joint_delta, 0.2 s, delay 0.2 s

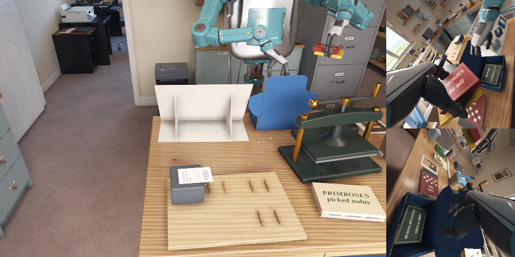R joints 55 28 -74 110 33 -65 20, 439 -17 235, 19 -10 -98, 57 82 3, 38, tips 15 20 124, 21 74 126, 4 74 125. L joints 43 55 -33 126 63 -80 18, 422 217 359, 0 0 -100, -82 57 0, 83, tips 15 4 125, 21 -94 126, 3 -95 127. Torso joints 448. Base. Camera 1692 -473 755, -85 4 -53, 5 100 -1

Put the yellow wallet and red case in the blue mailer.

R575521484453697542277501t500501500i500500500m500500500 L474401415508311472635485t502478502i499519501m500505500 B500500500
